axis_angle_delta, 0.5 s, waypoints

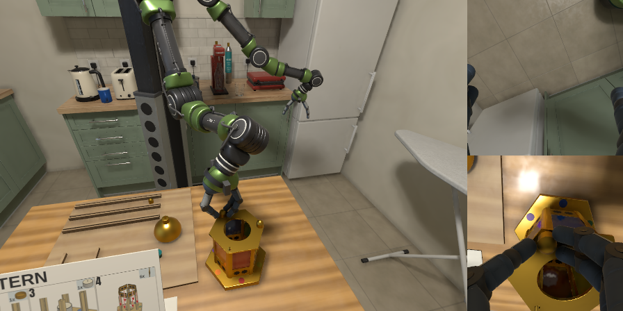R 440 -565 1020, 0 0 -100, 75 66 0, 16, tips 0 -17 144, 12 16 145, -12 17 146. L 568 399 953, 0 0 -100, -100 0 0, 126, tips 0 75 145, 12 -74 147, -12 -74 147. Base. Camera 601 -964 1484, -26 80 -54, 95 31 1

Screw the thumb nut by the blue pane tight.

right position: 0.0 -0.1 0.1; rotation: 0.00 0.00 1.00 40.9; gripper: 1.2; thumb: 0.0 0.2 0.1; index: 0.0 -0.2 0.1; middle: 0.0 -0.4 0.0
left position: 0.0 0.0 0.0
base: 0.0 0.0 0.0
